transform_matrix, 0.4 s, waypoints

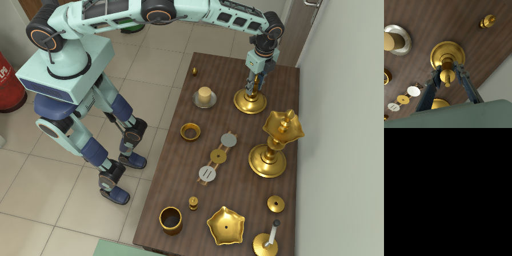R 651 237 94, 0 0 -100, 60 80 0, 36. Base. Camera 676 -526 932, -19 51 -84, 94 34 -1
matrix: -0.800 0.600 0.001 0.651 0.600 0.800 0.000 0.237 -0.001 0.000 -1.000 0.094; gripper: 0.036
base: 0.000 0.000 0.000

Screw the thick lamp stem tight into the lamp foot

matrix: -0.092 0.996 -0.001 0.651 0.996 0.092 0.012 0.240 0.012 0.000 -1.000 0.093; gripper: 0.028
